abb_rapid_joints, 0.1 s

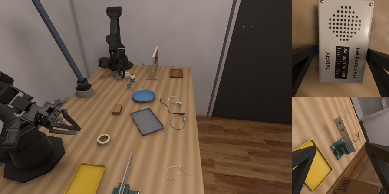R joints -20 -58 150 32 44 73, 291 -473 197, 77 11 -62, 62 -34 71, 66. L joints 76 -7 141 -12 51 -58, 147 260 23, 14 11 -98, 63 -78 0, 66. Camera 598 -774 558, -21 81 -55, 97 24 -2
T_ROB_R: MoveAbsJ [-19.6,-57.8,150.4,31.7,43.9,72.9], vmax, fine, tool0;
T_ROB_R: g_MoveTo 66.0;
T_ROB_L: MoveAbsJ [75.7,-6.5,140.8,-11.9,50.7,-57.7], vmax, fine, tool0;
T_ROB_L: g_MoveTo 66.0;

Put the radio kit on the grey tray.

T_ROB_L: MoveAbsJ [75.7,-6.5,140.8,-11.9,50.6,-57.7], vmax, fine, tool0;
T_ROB_L: g_MoveTo 64.2;
